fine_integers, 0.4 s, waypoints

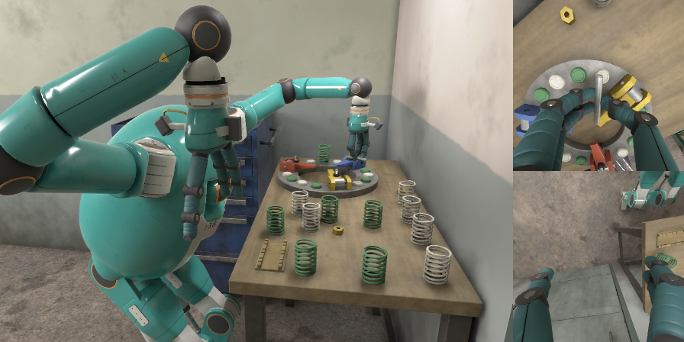R 328 -418 1069, 0 0 -100, 0 100 0, 126, tips 0 -75 146, 12 74 147, -12 74 147. L 494 411 925, 1 -1 -100, -46 -89 1, 4, tips 0 10 144, 12 -11 146, -12 -11 146. Base. Camera 544 -878 1287, -29 90 -31, 95 30 -2
32758,-41838,106933,23,-31405,-70,12610,0,-7491,14557,1152,7364,14674,-1151,7364,14674,49355,41069,92550,30412,-7400,191,376,0,997,14423,1152,-1084,14581,-1151,-1094,14577,0,0,0

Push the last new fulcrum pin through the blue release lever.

32767,-41839,106925,23,-31399,-61,12610,0,-7487,14560,1151,7360,14675,-1152,7360,14675,53562,54492,90992,29886,-9560,177,0,0,-903,13423,1151,616,13881,-1151,506,13877,-22,4,1
